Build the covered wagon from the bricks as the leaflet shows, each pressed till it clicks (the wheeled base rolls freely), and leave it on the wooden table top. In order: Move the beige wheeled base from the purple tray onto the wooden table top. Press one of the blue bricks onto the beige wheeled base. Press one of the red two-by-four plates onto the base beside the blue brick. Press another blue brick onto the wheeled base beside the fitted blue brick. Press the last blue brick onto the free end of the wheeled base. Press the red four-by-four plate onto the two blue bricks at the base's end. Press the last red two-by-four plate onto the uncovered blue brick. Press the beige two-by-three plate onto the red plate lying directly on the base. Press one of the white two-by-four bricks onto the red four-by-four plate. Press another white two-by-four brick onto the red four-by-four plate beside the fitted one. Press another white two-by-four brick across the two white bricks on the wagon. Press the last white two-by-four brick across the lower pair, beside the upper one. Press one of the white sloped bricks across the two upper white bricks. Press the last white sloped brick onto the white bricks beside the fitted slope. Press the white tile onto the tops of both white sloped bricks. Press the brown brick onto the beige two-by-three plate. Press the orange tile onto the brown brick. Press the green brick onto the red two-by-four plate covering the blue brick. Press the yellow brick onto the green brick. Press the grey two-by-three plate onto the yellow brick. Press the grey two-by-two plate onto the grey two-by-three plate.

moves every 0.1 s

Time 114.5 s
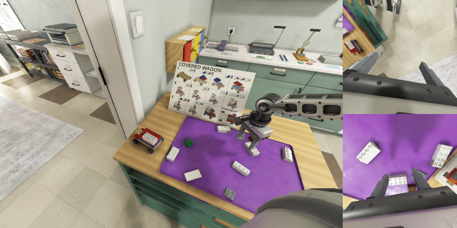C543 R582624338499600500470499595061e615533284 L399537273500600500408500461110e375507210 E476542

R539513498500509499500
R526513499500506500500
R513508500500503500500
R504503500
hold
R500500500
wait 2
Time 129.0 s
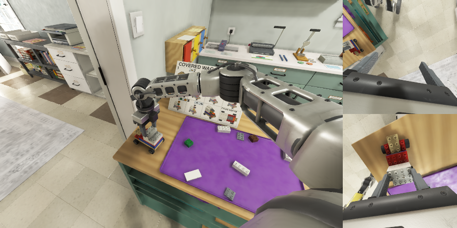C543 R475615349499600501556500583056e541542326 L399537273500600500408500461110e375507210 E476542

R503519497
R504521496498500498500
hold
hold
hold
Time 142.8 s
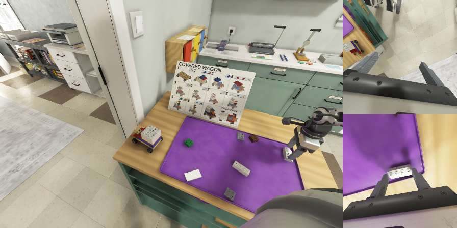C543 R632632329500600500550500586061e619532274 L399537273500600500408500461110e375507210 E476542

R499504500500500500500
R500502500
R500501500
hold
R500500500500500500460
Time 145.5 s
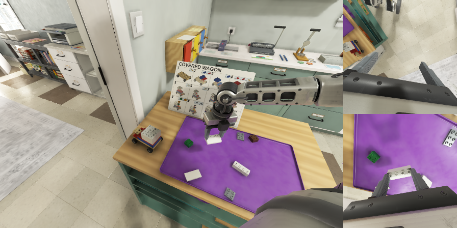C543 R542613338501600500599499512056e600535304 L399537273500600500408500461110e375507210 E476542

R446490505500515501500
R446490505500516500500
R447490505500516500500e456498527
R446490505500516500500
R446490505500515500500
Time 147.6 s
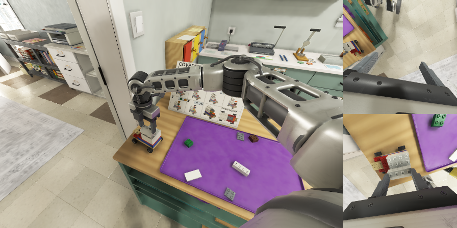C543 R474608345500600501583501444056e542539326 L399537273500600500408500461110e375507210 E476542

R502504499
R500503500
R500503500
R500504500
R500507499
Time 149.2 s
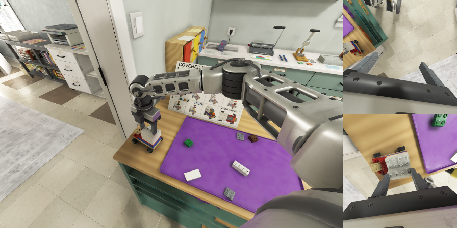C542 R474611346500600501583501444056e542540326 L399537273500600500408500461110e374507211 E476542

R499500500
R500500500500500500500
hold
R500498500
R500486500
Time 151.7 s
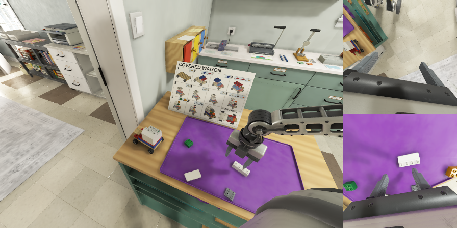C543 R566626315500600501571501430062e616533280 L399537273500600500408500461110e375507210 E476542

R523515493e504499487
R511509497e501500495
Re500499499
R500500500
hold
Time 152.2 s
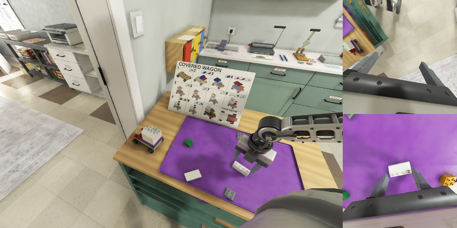C543 R572629313500600500570500429062e618532277 L399537273500600500408500461110e375507210 E476542

hold
R500505500
R500510500
R500510500
R499507500
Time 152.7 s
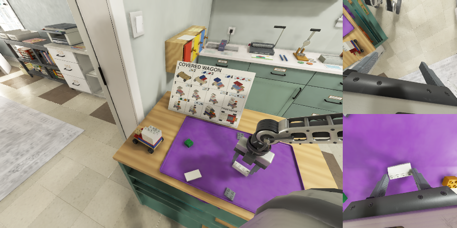C543 R572633313500600500570500429062e617533279 L399537273500600500408500461110e375507210 E476542

R500504499
R500503500
hold
hold
R500500500500500500460
R500500500500500500460
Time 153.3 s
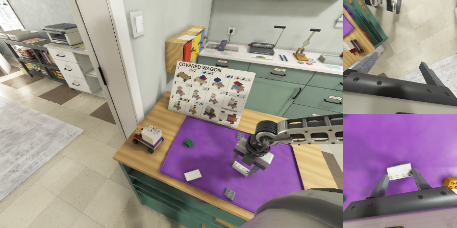C543 R572634313500600500570500429062e617533280 L399537273500600500408500461110e375507210 E476542

R500500500500500500460
R500500500500500500490
R495496502500499500490
R486488505500499500490
R473481510500498500500
R462479515500497500500
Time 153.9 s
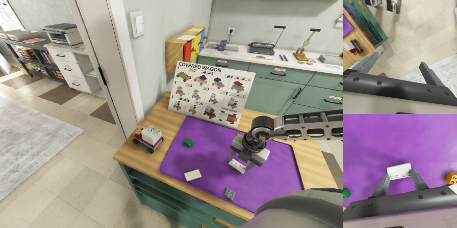C543 R566629316500600500571500430056e616534282 L399537273500600500408500461110e375507210 E476542

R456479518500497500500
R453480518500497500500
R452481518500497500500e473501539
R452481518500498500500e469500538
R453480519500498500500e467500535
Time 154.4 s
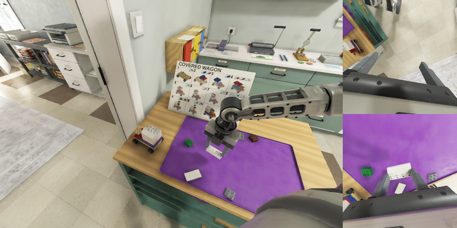C543 R541618326500600500575500434056e603535301 L399537273500600500408500461110e375507210 E476542

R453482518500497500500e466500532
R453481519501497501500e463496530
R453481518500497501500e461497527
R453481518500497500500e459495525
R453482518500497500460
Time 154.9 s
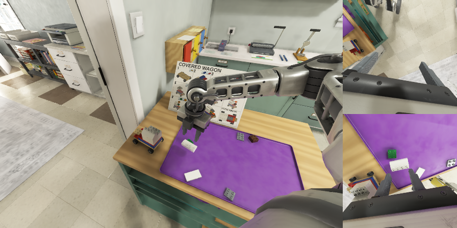C543 R516608336500600500579500438046e583534317 L399537273500600500408500461110e375507210 E476542

R462484515500498500460
R480492508500499500463
hold
hold
R504507501505502495540
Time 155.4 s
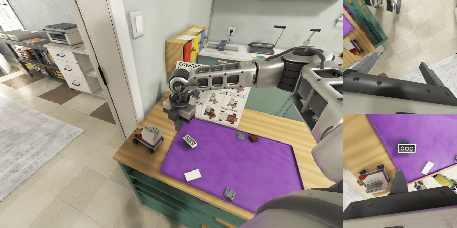C543 R506604340500600500580500440000e574533322 L399537273500600500408500461110e375507210 E476542

R507514501510505490540
R508518501513505488540
R509518502513505488533
R509517501513505488500
R509516501513506488500
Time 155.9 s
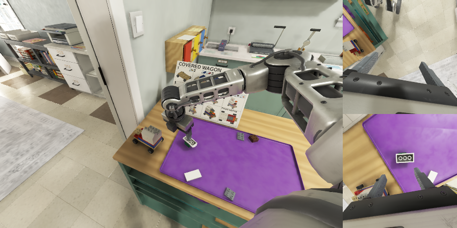C543 R511612341522596520574497432073e566535324 L399537273500600500408500461110e375507210 E476542

R509516501513506488500
R509516501513505488500
R509516501513505488500
R509515501513505488500
R509514500513505488500
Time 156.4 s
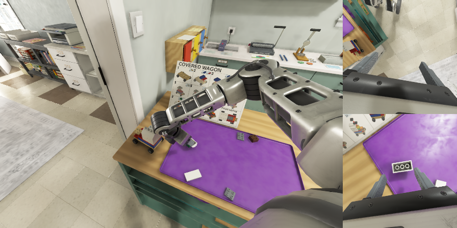C543 R516621341545581537566498425073e554541325 L399537273500600500408500461110e375507210 E476542

R508512500512505489500e473514498
R504507500508503493500
R501503500503501497500
hold
hold
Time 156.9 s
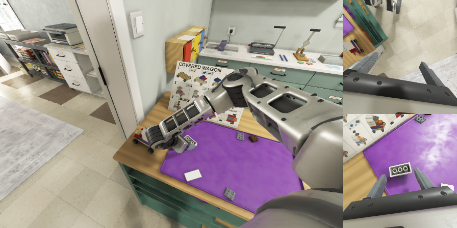C543 R518625341556570544562500421073e546546325 L399537273500600500408500461110e375507210 E476542

hold
R506507504
R511514507
R512515508
R508512507
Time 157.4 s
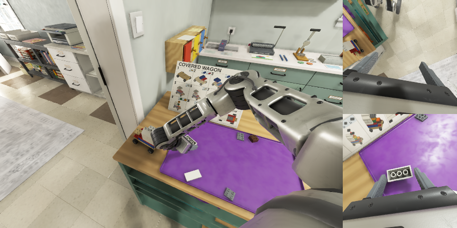C543 R521629343556570544562500421073e548547324 L399537273500600500408500461110e375507210 E476542

R505507504
R503503502
hold
hold
R500500500499500500460
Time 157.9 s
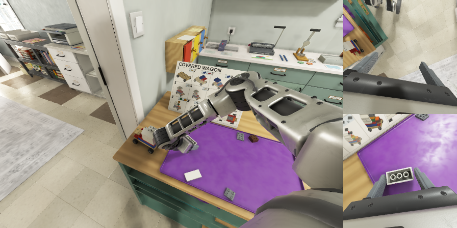C543 R523631345556571544562500421072e549548324 L399537273500600500408500461110e375507210 E476542

R500500500500500500460
R499500500500500501460
R499500499500500500490
R500499499499500500490
R500496498497499503490
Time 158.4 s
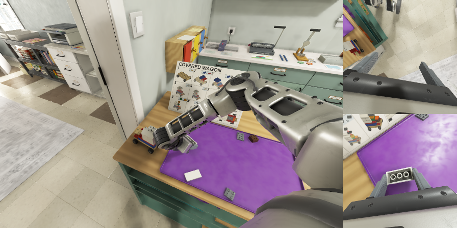C543 R522631345556571543562499421062e549548324 L399537273500600500408500461110e375507210 E476542

R499492497493497506500
R499493496489496508500
R498497494486496509500
R498499493485496510500
R497499492485496511500
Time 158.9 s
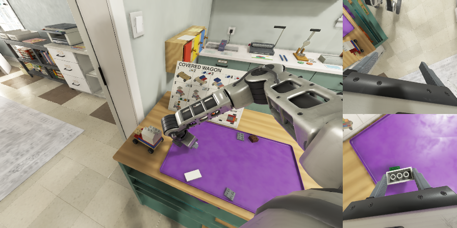C543 R522629342541586531567494426062e560543324 L399537273500600500408500461110e375507210 E476542

R498500492486495511500
R498501491486495510500
R498501491485495510500
R498501491485496510500e517495496
R498501491485496511500
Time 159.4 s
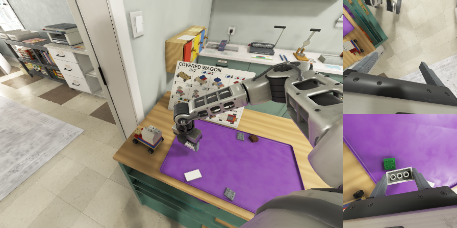C543 R520628337519598506576489436062e571540322 L399537273500600500408500461110e375506210 E476542

R497500491485496511500
R498501491485495511500
R498502491486495510500
R498502491486496510500
R498503491485496510500
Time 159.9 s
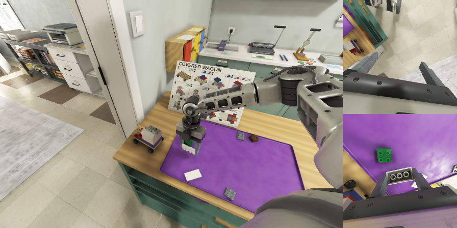C543 R519629332500598480583489445062e578542319 L399537273500600500408500461110e375506210 E476542

R498503492485495511500
R498503493486495511500
R499503493486495511500
R499503494485495510500
R498504495485495510500
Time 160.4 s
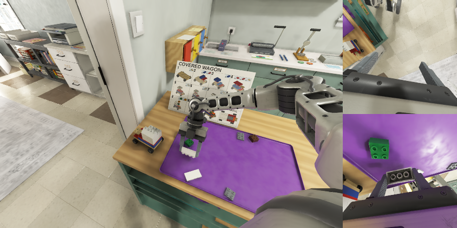C543 R518631328484587454589493455062e579547317 L399537273500600500408500461110e375506210 E476542

R498504495486495510500
R498503495486495511500
R499504496486496510500
R499509497490497507500
R499512499495498504500
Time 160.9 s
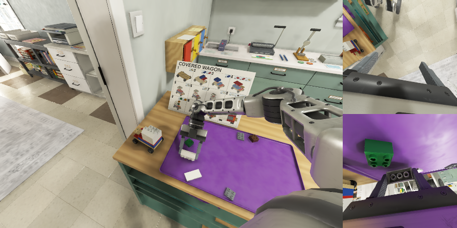C543 R517634326474571435593500463062e573555317 L399537273500600500408500461110e375506210 E476542

R500509499498499502500
R500504500499500500513
R500501500500500500500
R500500500
hold
R500499500
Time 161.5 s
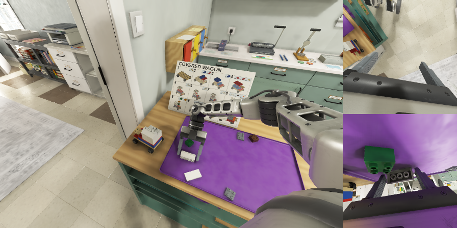C543 R517636326474570434593500463075e572558317 L399537273500600500408500461110e375506210 E476542

R500493500503500498500
R500488500507500497500
R500490500512500496500
R500495500516500494500
R500497501518500493500
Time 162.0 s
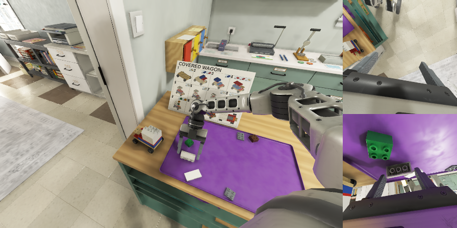C543 R517632326479582446593500463075e578551317 L399537273500600500408500461110e375506210 E476542

R500498500518500493500
R500498500518500494500
R500498499517500494500
R500499499517500493500e501487502
R500500499518500493500
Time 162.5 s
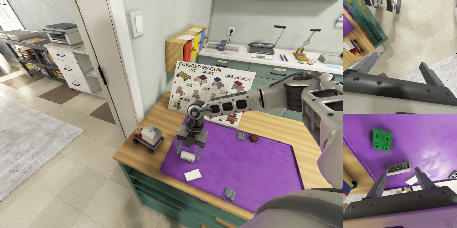C543 R517631326491597476593500463075e582544317 L399537273500600500408500461110e375506210 E476542

R499500499518500494500
R500500498517500493500
R500500499518500493500
R499500499518500493500
R499500499518501493500
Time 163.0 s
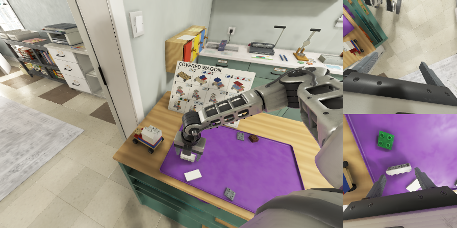C543 R517631325502600506593500464075e579543319 L399537273500600500408500461110e375507210 E476542

R500499499518501493500
R500499499518500494500
R499498499518500494500
R499498498518500493500
R499498498517500493500
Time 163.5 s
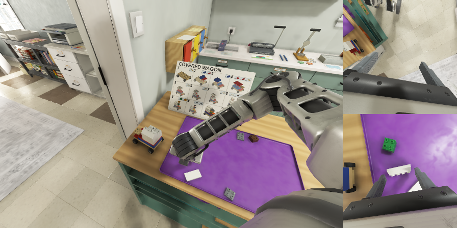C543 R516630324516590540593500463075e569547321 L399537273500600500408500461110e375507210 E476542

R499498498517500493500e471512504
R499499498517500493500
R499501498516500494500
R499502497513500495500
R499502498507500497500
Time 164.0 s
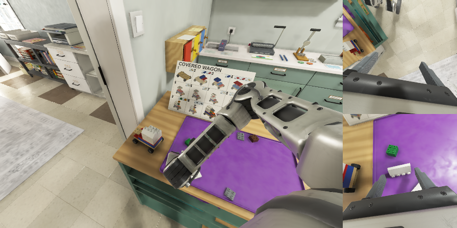C543 R516630323525574563593500463075e555555322 L399537273500600500408500461110e375506210 E476542

R500501499
hold
hold
hold
R502505504
R503511508
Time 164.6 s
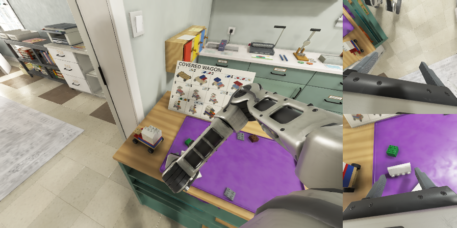C543 R516631324526571565593500463075e554556322 L399537273500600500408500461110e375506210 E476542

R504512509
R503510508
R502506505
R501503502
R500501501
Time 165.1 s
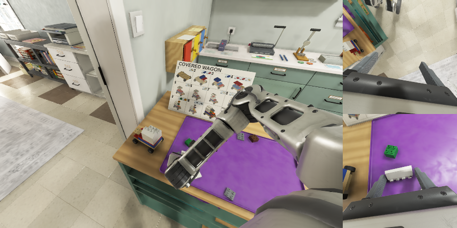C543 R517635327526571565593500463075e555557321 L399537273500600500408500461110e375506210 E476542

hold
hold
R500500500501500500460
R500500500501500500460
R500500500500500500460
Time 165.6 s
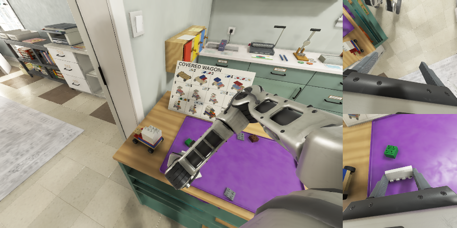C543 R518635327526571566593500463062e555557321 L399537273500600500408500461110e375506210 E476542

R500500500500500500490
R500499500499500501490
R500496500495500502490
R500493500491500503500
R500494499487500505500
R499497499484500506500e523480502
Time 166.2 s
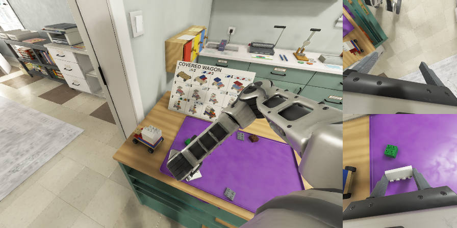C543 R518633327522579557593500463062e561552322 L399537273500600500408500461110e375506210 E476542

R499499499482500507500
R500500499481500507500
R500500499481500507500
R500500500482500507500
R500500499482500507500
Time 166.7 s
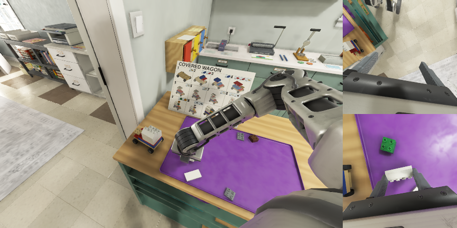C543 R517633327512595530593500463062e573545320 L399537273500600500408500461110e375507210 E476542

R500500499482500507500
R499500500482500507500
R500500499482500506500
R500500499482500506500
R500500499482500507500
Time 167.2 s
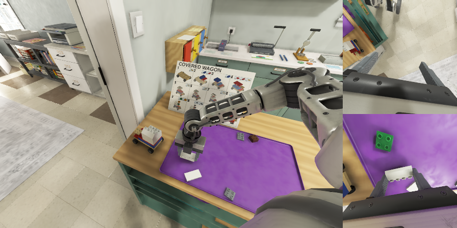C543 R517633326498600494593500463062e580543318 L399537273500600500408500461110e375507210 E476542

R500500499482500507500
R499500499482500507500
R499500499482500507500
R500499499482499507500
R500500498482499507500
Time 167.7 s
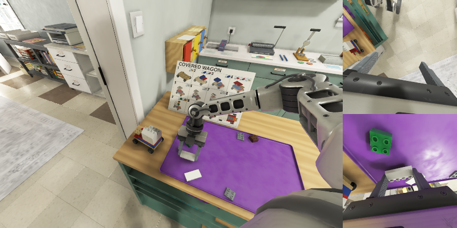C543 R517633326485591462593500463062e580546317 L399537273500600500408500461110e375507210 E476542

R499500498482500507500
R499500499482500507500
R500501499483500507500
R500506500487500505500
R501510501491500503500
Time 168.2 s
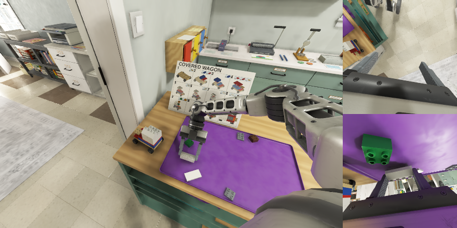C543 R517634326474573437593501463062e574554318 L399537273500600500408500461110e375507210 E476542

R500507501
R500503500499500500514
hold
hold
hold
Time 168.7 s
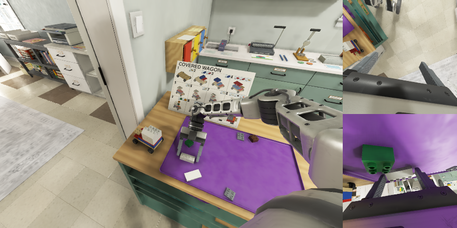C543 R517636326474570434593500463076e571557318 L399537273500600500408500461110e375507210 E476542

R500498500
R500489500501500500500
R501481501503500499500
R501483502508500497500
R501490502513500495500
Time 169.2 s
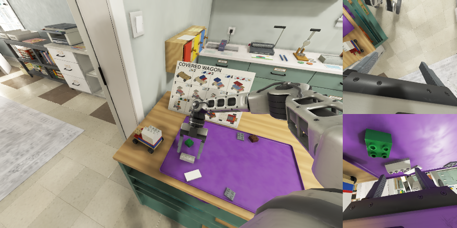C543 R517630326476576440593500463076e576552318 L399537273500600500408500461110e375507210 E476542

R501495502516500494500
R501495502517500493500e511480500
R501495502517500493500
R500495502516500494500
R500496500516500494500
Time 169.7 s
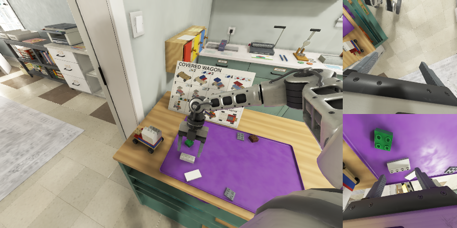C543 R517627327487593467593500463076e582543317 L399537273500600500408500461110e375507210 E476542

R500498498517500494485
R499500497517500494500
R499503498516500494500
R499506499515500494500
R500507501513500495500
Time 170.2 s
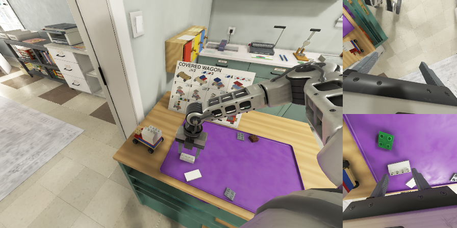C543 R517629326498600495593500463061e581539318 L399537273500600500408500461110e375507210 E476542

R500504501508500497500
hold
hold
hold
R500505500
